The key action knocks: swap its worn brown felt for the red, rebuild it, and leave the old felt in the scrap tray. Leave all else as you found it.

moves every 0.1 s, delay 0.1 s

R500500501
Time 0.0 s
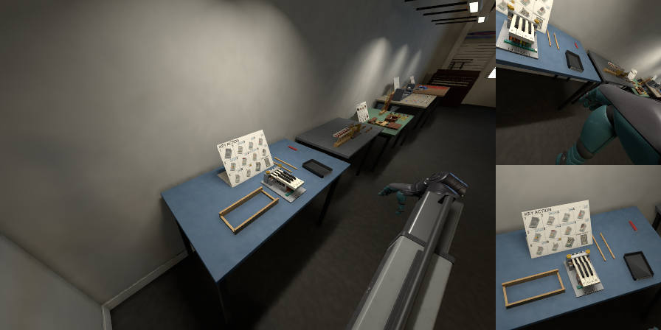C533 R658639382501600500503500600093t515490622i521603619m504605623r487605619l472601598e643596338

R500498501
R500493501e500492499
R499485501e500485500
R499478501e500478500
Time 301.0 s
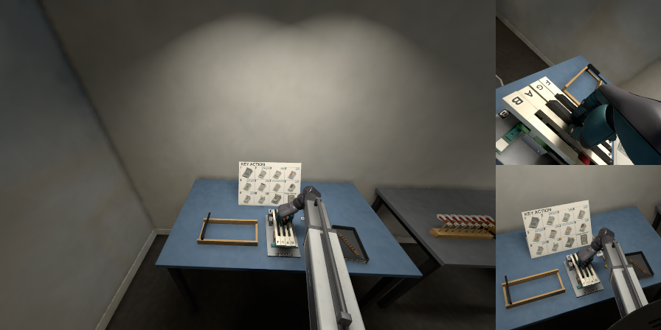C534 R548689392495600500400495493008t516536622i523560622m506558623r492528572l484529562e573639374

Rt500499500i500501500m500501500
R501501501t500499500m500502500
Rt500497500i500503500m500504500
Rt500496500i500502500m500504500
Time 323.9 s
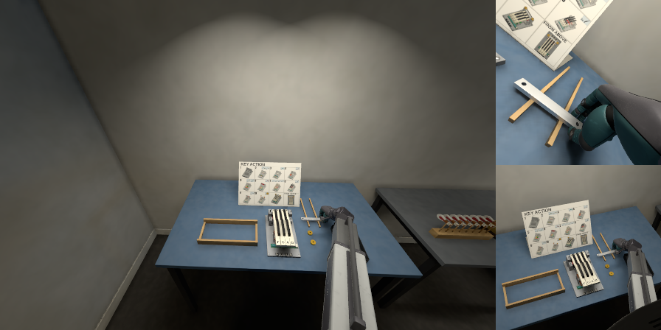C534 R616710416501599510504490599014t515532622i524562623m506562623r492531578l482532570e606657362

Rt504530486i497485495m499485493r500499496l502499496
Rm499485493r500499496l501499496
Rr500499496l501499496
Rr500499496l501499496
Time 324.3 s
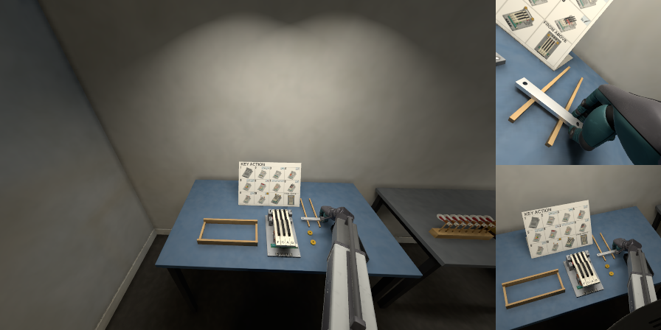C534 R616710416501599510504490599012t515534622i523561622m506561623r492530573l483531564e606657362

Rr500499496l501500497
Rl501500504
Rl501500504
hold
Rl501500504
hold
Rl501500504
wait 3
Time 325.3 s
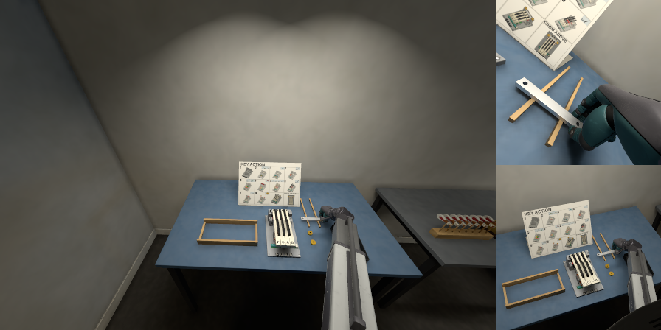C534 R616710416501599510504490599012t515534622i523561622m506561623r493528571l483529564e606657362

hold
R500492501
R500482501
R500469500
R499459500
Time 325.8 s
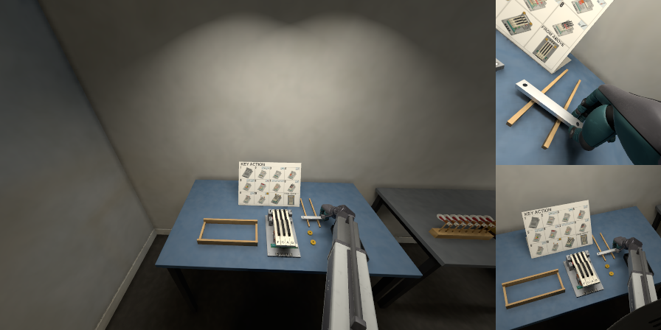C534 R616705416501599510504490599012t515534622i523561622m506561623r493528571l483529564e606655362

R498451500
R493451501
R477462501500500501500
R461476500500499502500
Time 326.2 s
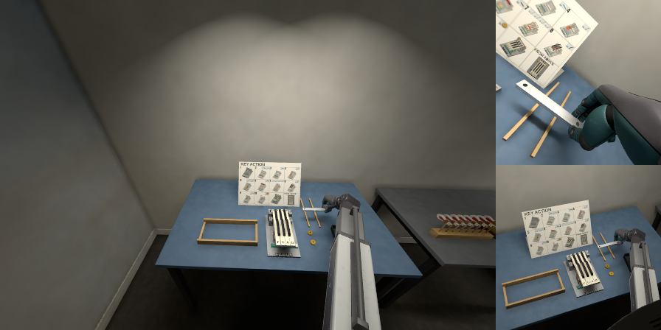C534 R613685416501599510504490599012t515534622i523561622m506561623r493528571l483529564e605638362

R451489500500499503500
R447496500
R446500500500500502500
R447500499500500503500
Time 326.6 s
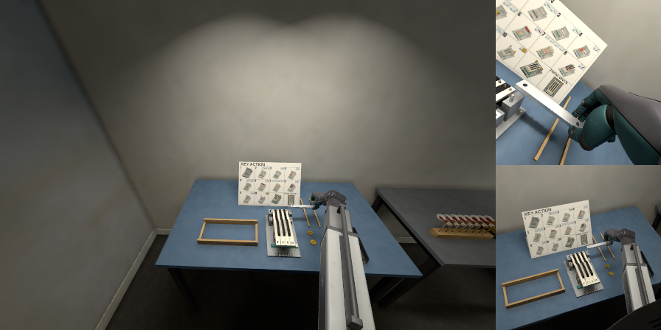C534 R592681416498599510504490599012t515534622i523561622m506560623r493528571l483529564e590633360

R447500499500500503500
R449501500500500503500
R456503500
R465505500500500502500
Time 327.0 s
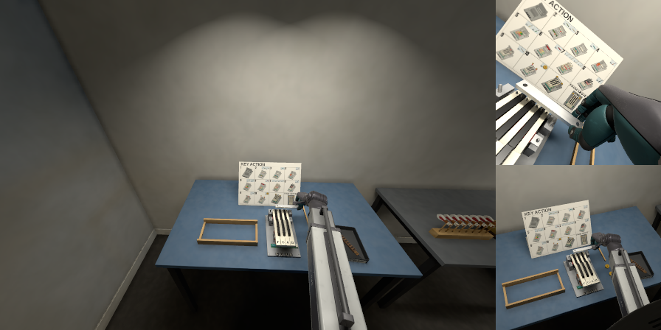C534 R571681416495599511505490599012t515534622i523561622m506560623r493528571l483529564e572633359

R480508500
R494510500
R500507500
R501503501
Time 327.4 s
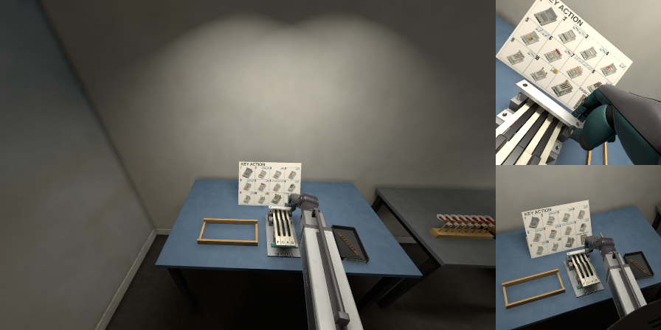C534 R563685415494599511505490599012t515533622i523561622m506560623r493528571l483529564e565636358

hold
hold
hold
R500501500498497500500
R500501500496494500500
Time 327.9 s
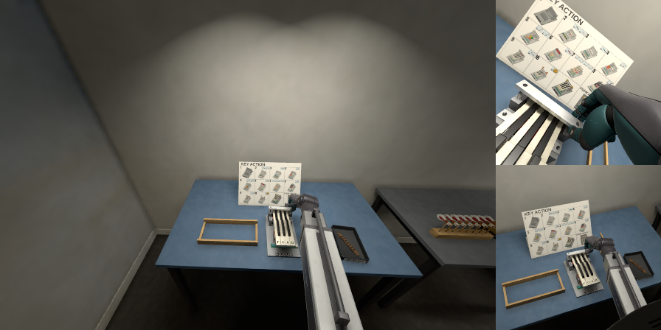C534 R563685416494599511505490599012t515533622i523561622m506560623r493528571l483529564e565636358

R500502500
R501502501498499500500
R501502501499501500500
R501502501
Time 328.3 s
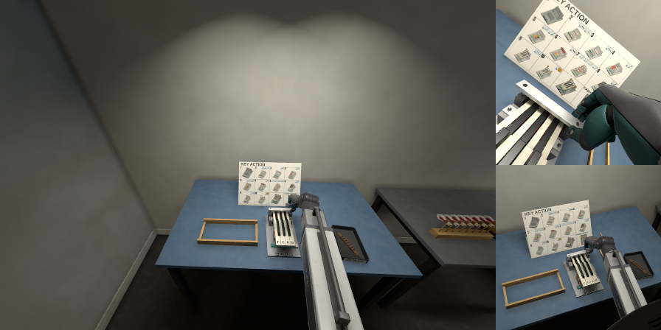C534 R563686415494600506499494600012t515533622i523561622m506560623r493528571l483529564e566636360

R500502500500501500500
R500502500500502500500
hold
R500502501
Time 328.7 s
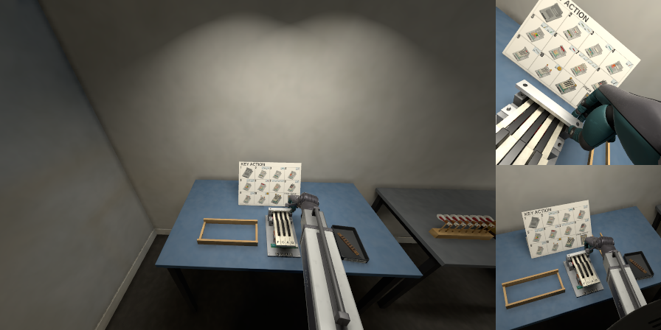C534 R563687415494600506501494600012t515533622i523561622m506560623r493528571l483529564e565637360

R501502501500499500500
R501502500500497500500
R501502500500498500500
R500501500500501500500
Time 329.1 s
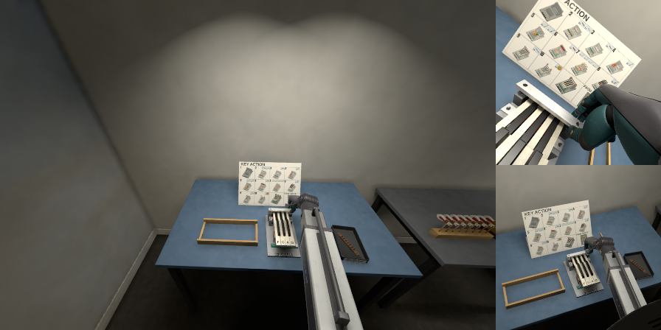C534 R563687415494600506500494600012t515533622i523561622m506560622r493528571l483529564e566637360

R500501501
hold
hold
hold
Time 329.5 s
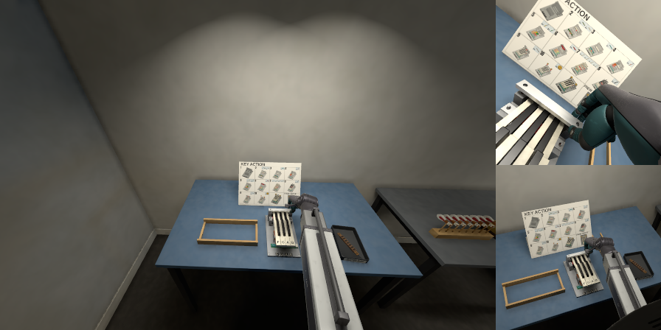C534 R563688415494600506501494600012t515533622i523561622m506560622r493528571l483529564e565638360

hold
R501504500
R501508500
R501510500
R500508500
hold
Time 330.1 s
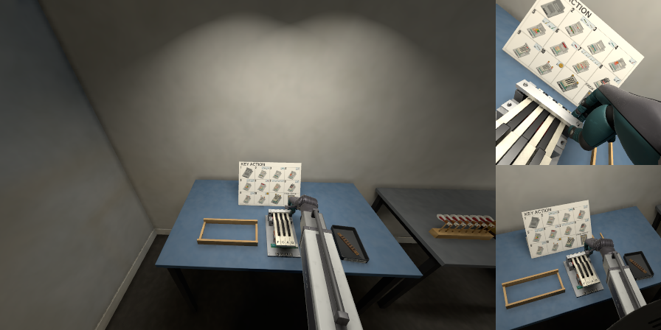C534 R563691415494600506501494600012t515533622i523561622m506560622r493528571l483529564e565640360

R500501501
hold
hold
Rt503523490i499489496m500489495r500500498l500500502
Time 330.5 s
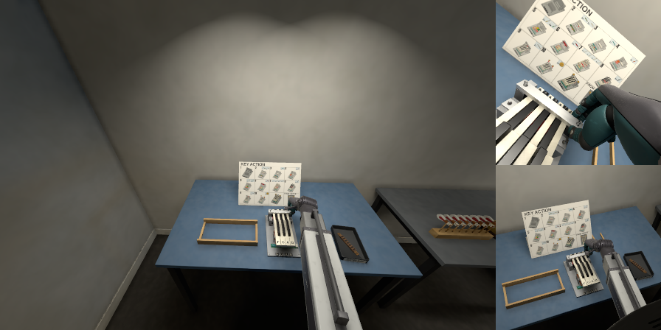C534 R563692415494600506501494600012t515533622i523561622m506560622r493528571l483529564e565641360

Rt501508497i500496499m500496498r500500499l500500501
Rt500499500i500501500m500501500r499500500l501500500
Rr500500501l501500499
R501501501i499501500m500501500r500500501
Rt500500499i500501500m500501500r500500499
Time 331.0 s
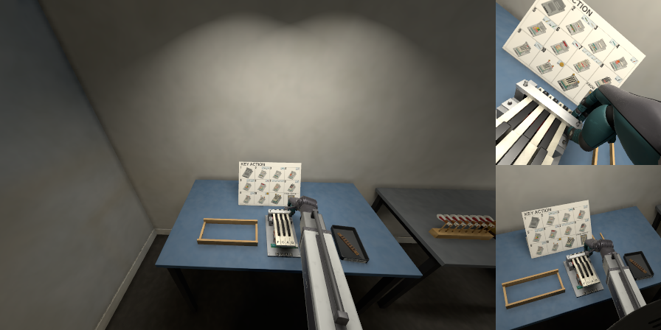C534 R563692415494600506501494600016t516531622i523562623m506561622r492528571l483528565e565641360

Rt500498499i500503500m500504500r500500499
R500501500t500493499i500507500m500509500r499501502l500501502
Rt500493500i501507501m500511501r499501503l500502503
Rt500496500i501505500m500510501
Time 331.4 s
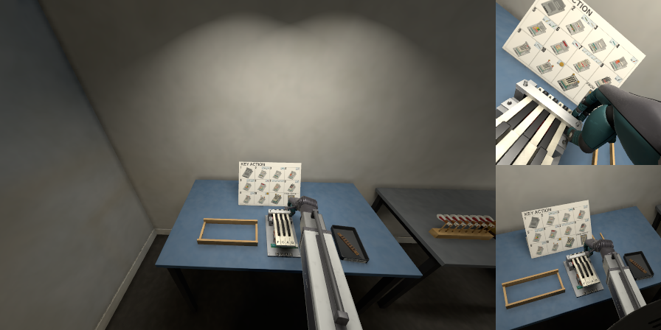C534 R563692415494600506501494600021t515529622i523566623m506564622r493529571l483528564e565641360

R501496501t500498500i501503500m500508501r499501503l500503504
R501487501t500498501i500503500m500508501r500501503
R504480497500493500500t500498500m500502500l500502503
R509478490499481500500m500498500r500501502
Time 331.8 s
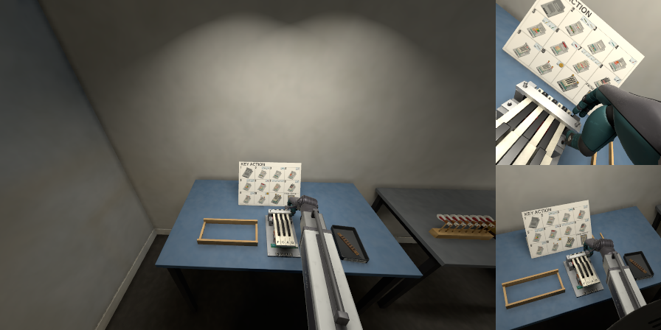C534 R563689415494600506501494600035t515524622i524571623m506576623r491530576l482531568e565639360

R515483482498469499500m500496500l500501502
R519492477497460498500
R521498474497455498500
R522500473498453498500
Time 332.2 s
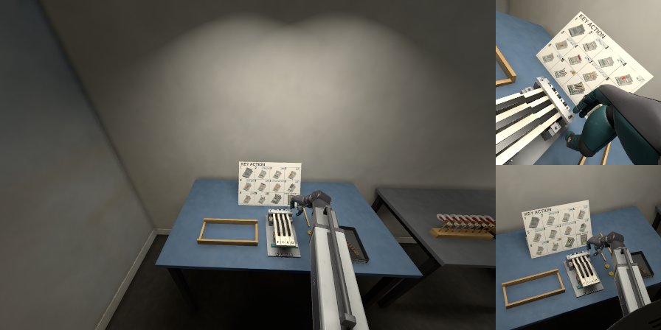C534 R568683408495600502462497592036t515522622i523573623m506574623r492531578l481532570e578633359

R522500473498452498500
R522500473498452497500
R522500472498452497500
R522501472499453497500
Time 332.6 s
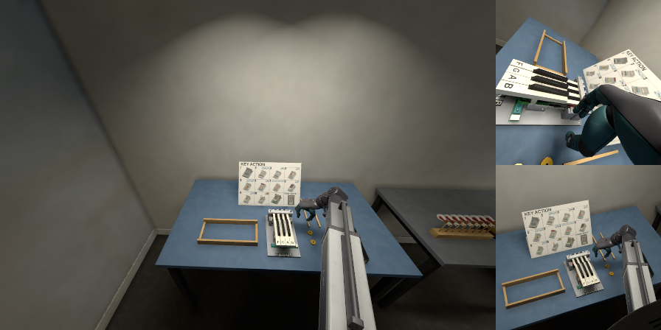C534 R577683396501600498412501548036t515522622i523573623m506573623r492531578l481532571e594631364

R522501472500453497500
R522501472500453497500
R519512476500459497500
R512531484500472498500
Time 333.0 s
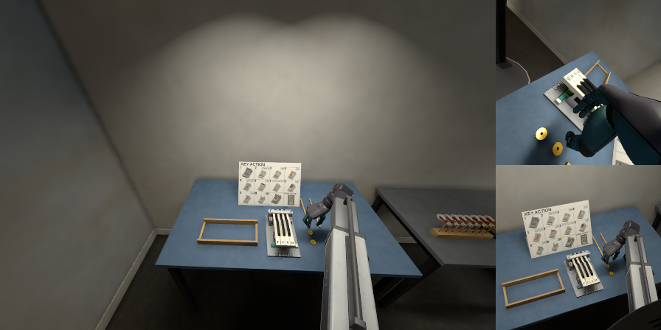C534 R586683384506600502402506482036t515522622i523573623m506573623r492531578l481532571e600631369

R506544492499485499500
R503546497499494499500
R501537500
R500524500
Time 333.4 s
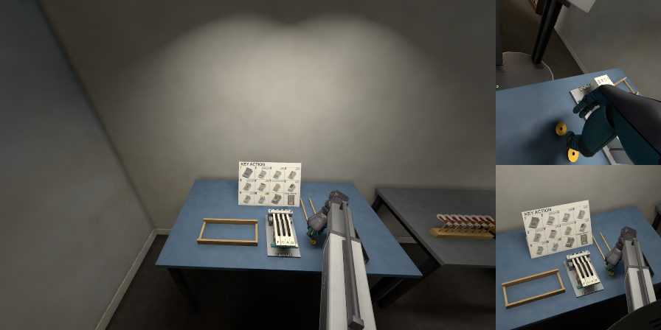C534 R590698380507600504410508456036t515522622i523573623m506573623r492531578l481532571e600643371

R500513500
hold
hold
hold
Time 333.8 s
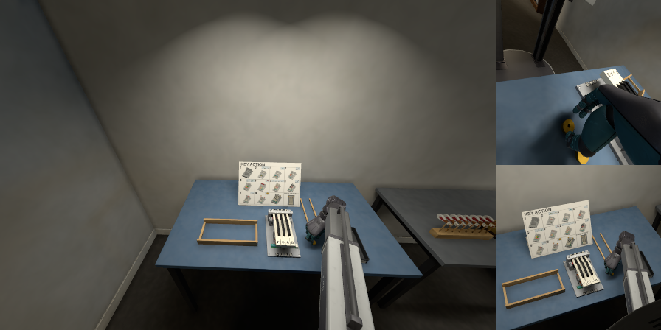C534 R590705379507600504411508456036t515522622i523573623m506573623r492531578l481532571e600649371

hold
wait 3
R500509501
R501517501
R501517501
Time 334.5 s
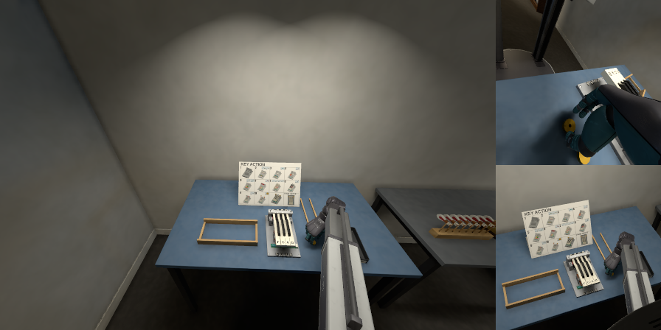C534 R590708380507600504411508456036t515522622i523573623m506573623r492531578l481532571e600650371

R500512501
R500507501
R500503501
hold
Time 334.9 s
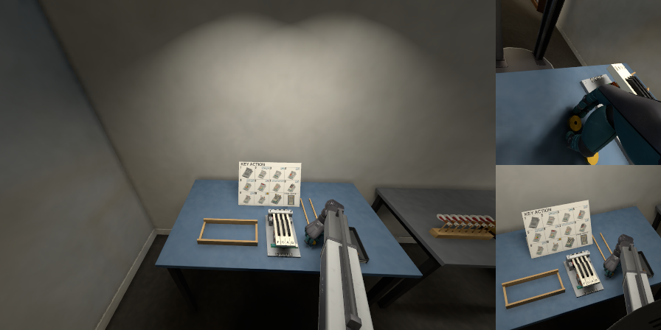C534 R590712380507600504411508456036t515522622i523573623m506573623r492531578l481532571e600655371

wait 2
Rt500502501i500495500m500496500
Rt500504501i500494500m500495500
Rt500504500i500493500m500495500
Rt500505500i500493500m500495500
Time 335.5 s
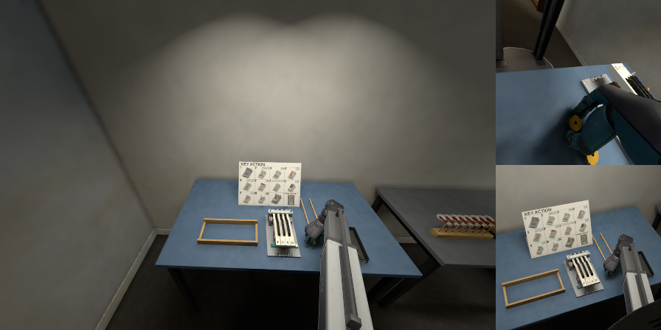C534 R590712380507600504411508456029t515525622i523568623m506569623r492531578l481532571e600655371

Rt500505500i500493500m500495500
Ri500494499m500495500
Rt500500499i500499500m500494500
Rt500504499i500498500m500499500
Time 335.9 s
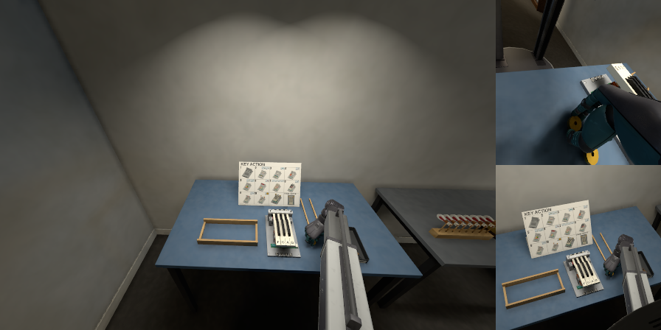C534 R590712380507600504411508456022t515527623i524563623m506564623r492531578l481532571e600655371

Rt501513496i499494499m500496498r500499498l501500499
Rt502521493i499490497m500493496r500499496l502499496
Rt502519494i499491498
Rm500491497r500499496l502499496
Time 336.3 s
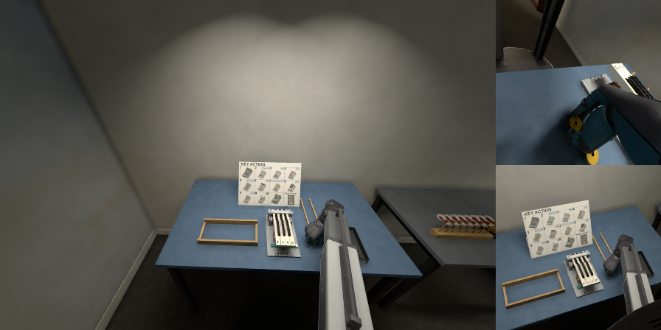C534 R590712380507600504411508456019t515529622i524562623m506564623r492531576l482531568e600655371

Rt502517495i498491498r500499496l502500496
Ri498490498r500499496l501500496
Ri498491498r500499496l501499496
R500495500m499492496r500499496l501499496
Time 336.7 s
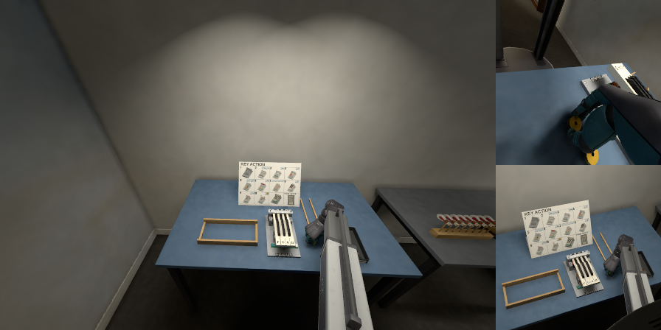C534 R590712380507600504411508456019t515528622i524562623m507563623r492530572l483531563e600655371

R500486500r500499496l501500496
R500474501r500499496
R500461501r500499496
R500451501r500500496l500501499
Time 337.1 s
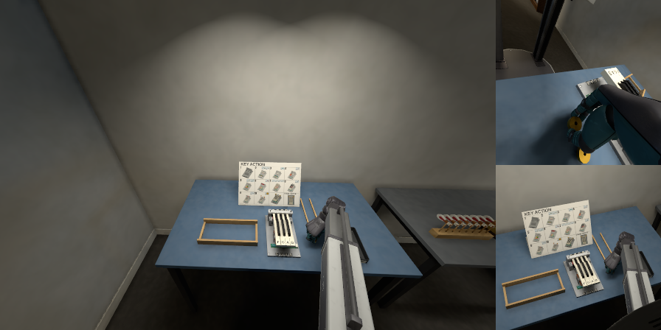C534 R590704380507600504410508456019t515528622i524562623m506563622r492528568l484530558e600650371

R500447501t503520493i498491498m500491497
R491453507499498500500t503522492i498490497m499490496l500500499
R475467517499493500500t503524491i498488497m499489496r500500497
R461482525499490500500
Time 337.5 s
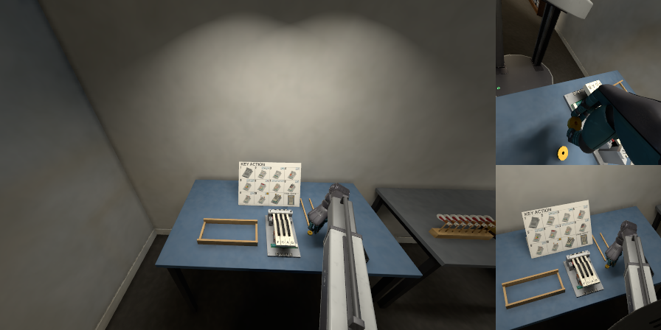C534 R587684382508600504412508454019t515529622i524562623m506563623r492528565l483531557e598633372

R455493530500488500500r500501498
R453498531500488501500m500489495
R453501531500488501500
R453501531500487500500
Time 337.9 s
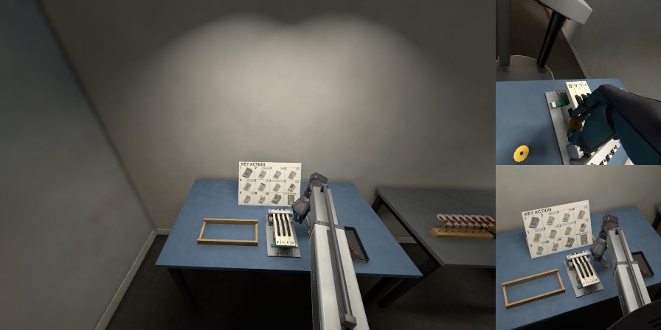C534 R569681393507600504421508440019t515529622i524561623m506563623r492529564l483531556e582629385

R452501531500487500500
R452500531500488501500
R453500530501488501500
R456500529501488501500
